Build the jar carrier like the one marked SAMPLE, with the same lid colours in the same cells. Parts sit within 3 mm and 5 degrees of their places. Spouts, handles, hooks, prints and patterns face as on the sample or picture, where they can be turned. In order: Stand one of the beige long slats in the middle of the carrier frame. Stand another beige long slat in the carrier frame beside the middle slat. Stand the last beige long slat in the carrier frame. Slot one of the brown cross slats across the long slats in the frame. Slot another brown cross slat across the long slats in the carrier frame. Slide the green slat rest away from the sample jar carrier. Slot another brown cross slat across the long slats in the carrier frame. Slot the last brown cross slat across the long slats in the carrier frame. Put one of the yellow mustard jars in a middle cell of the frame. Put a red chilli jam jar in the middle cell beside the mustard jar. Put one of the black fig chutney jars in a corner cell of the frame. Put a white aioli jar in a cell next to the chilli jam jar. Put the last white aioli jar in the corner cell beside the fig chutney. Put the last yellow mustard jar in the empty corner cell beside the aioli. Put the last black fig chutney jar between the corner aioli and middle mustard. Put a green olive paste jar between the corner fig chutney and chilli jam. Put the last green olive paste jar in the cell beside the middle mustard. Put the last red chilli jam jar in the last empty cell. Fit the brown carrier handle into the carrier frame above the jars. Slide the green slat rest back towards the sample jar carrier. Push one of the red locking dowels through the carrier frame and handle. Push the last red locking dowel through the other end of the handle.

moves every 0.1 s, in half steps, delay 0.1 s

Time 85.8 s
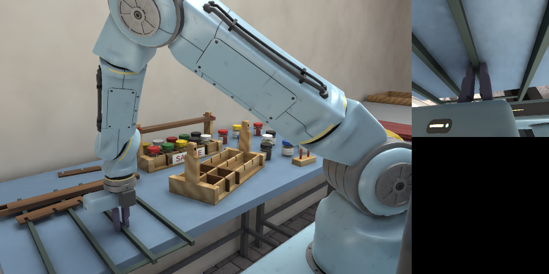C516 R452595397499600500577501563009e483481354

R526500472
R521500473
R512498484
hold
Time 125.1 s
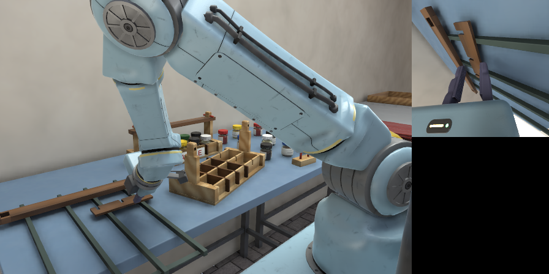C516 R454586417458577549548564440027e482486339

R481534517
R486526518
R487518515
R488510514
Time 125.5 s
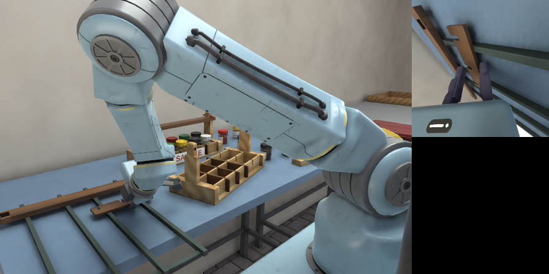C516 R450593421458576549548565440027e476493342

R494506511
R497506506
R497506503
hold
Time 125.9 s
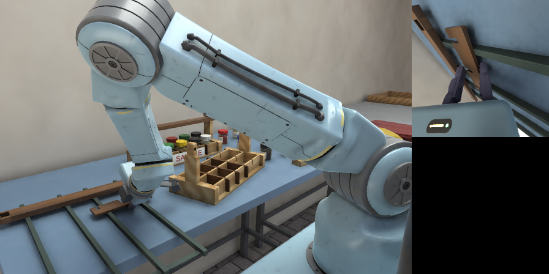C516 R449594423458576549548565440027e475495344

R497506503500500500472
hold
hold
hold
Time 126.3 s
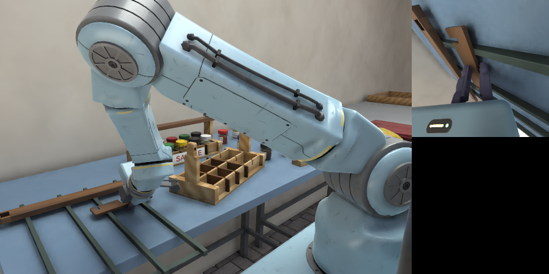C516 R449594423458576550548565441016e475495344

hold
hold
R499502501
R499494501
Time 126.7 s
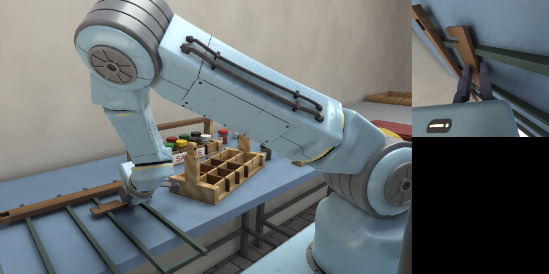C516 R449594423458575550547566441015e475495343

R497488503
R497484506
R495484507
R494484508
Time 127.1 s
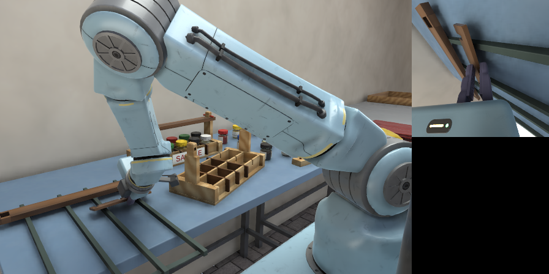C516 R448590424458576550547565441009e477492344

R492484510
R492486510
R495486507
R498488504
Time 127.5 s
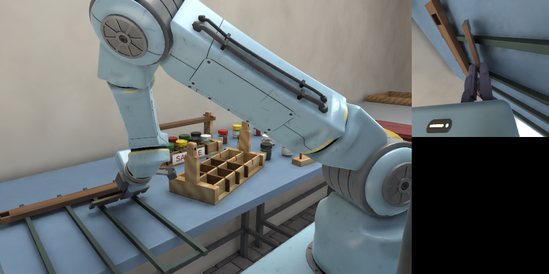C516 R446586426458576550548565441005e479487347

R499488501
hold
hold
hold
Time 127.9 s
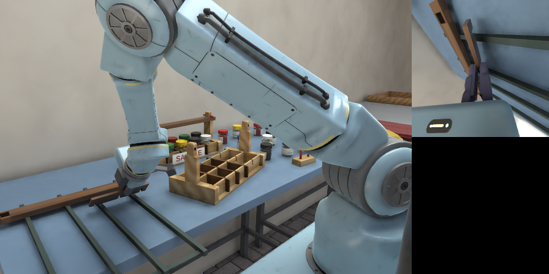C516 R446585426458576549548565440005e480486348

Re494510487
Re490522474
Re486528467
Re485532465
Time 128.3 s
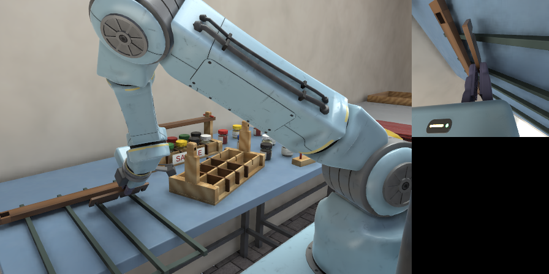C516 R446585426458576549548565440005e479488345

Re485536465
Re486540464
Re485544462
R500498500e486544464
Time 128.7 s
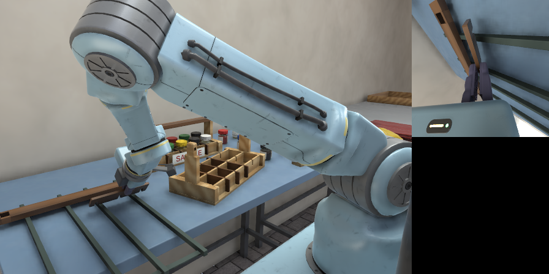C516 R446585426458576549548564440005e476496338

R500478500e501510477
R500450500e520464493
R500416500e544420504
R500388500e565394509
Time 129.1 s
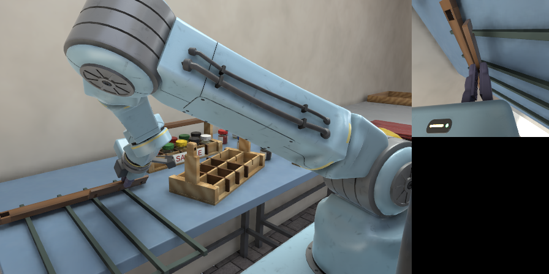C516 R446574426458576549548564440005e479492333

R500376500e576394507
R501378501e572414502
R512400513502492493500e560432513
R530420530504482483500
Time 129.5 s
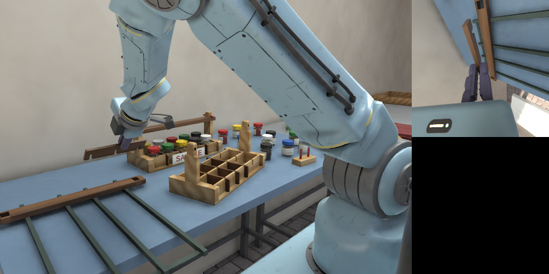C516 R447549427459577549550564442005e494472335

R554440554504468472500
R573458569505456463500
R585470579503450459500
R587480581503448459500
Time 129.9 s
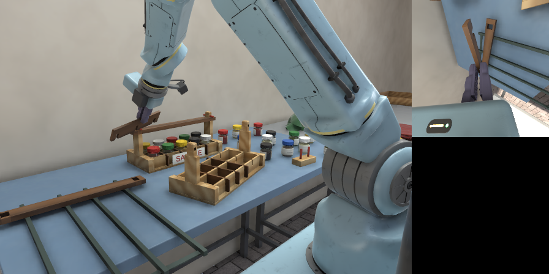C516 R462539441466585540579549464005e500465348

R585486579501446462500
R583490576498446464500
R585492579497444467500
R585498579496444469500
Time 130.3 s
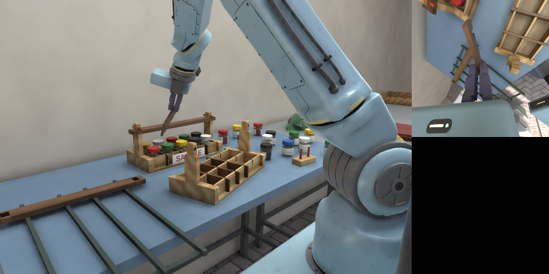C516 R478536456475592529596527497005e502462363

R585502577494442470500e508512595
R585504577493440471500e509520597
R585508579491440475500e515524603
R584512578490442477500
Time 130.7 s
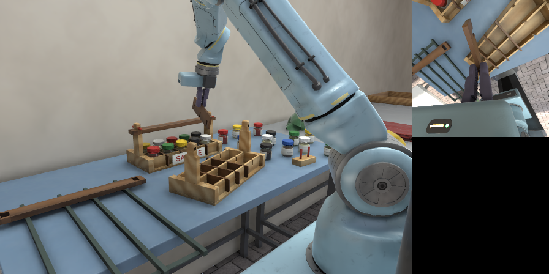C516 R497537473486598517591507540005e505464384

R584518578488440478500
R583526576487440480500
R572540565488450487500
R556556550489462491500
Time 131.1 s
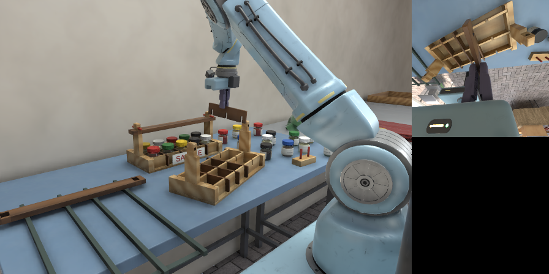C516 R517543492497600502562500578005e511474411

R531570528495478494500
R509584510
R500588500501498499500
R500590500
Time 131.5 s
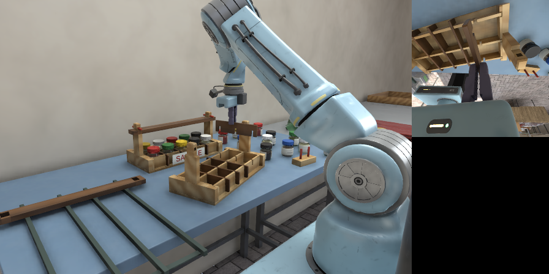C516 R521558495500600500554500584005e510481419

R500572500
R500556497
R500530497
R500510500
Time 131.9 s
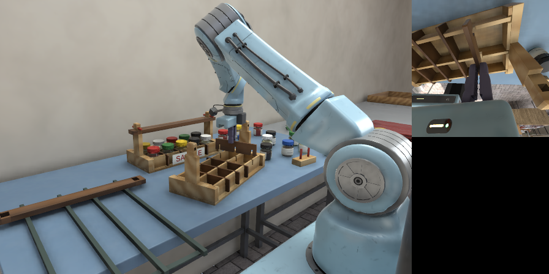C516 R521573495500600500554500584005e507488422

hold
hold
R500506500501500499500
R503512500504500499500
R501516499
